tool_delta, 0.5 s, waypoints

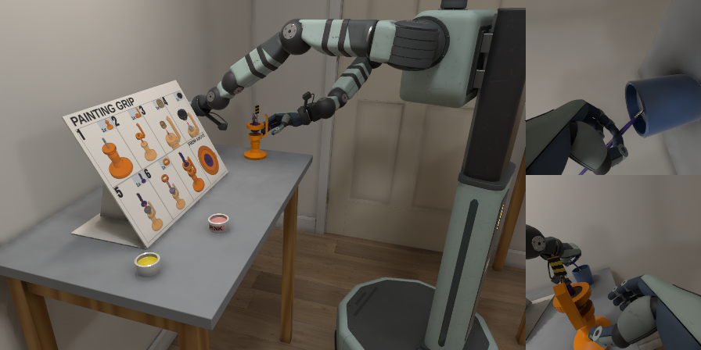R 19 379 1253, -69 44 -58, -64 2 77, 46, tips 13 10 105, 17 68 106, 3 68 105, -11 69 102. L -288 364 1238, -74 66 -15, 34 17 -93, 0, tips 15 -31 91, 16 -44 92, 6 -38 53, -9 -36 47. Base. Camera 1258, 0 40 92, 100 0 0

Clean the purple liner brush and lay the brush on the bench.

R500500500500500500501t500500500m500501500r500500500 L500512496t500490495i503513490m500500500r500500500 B500500500
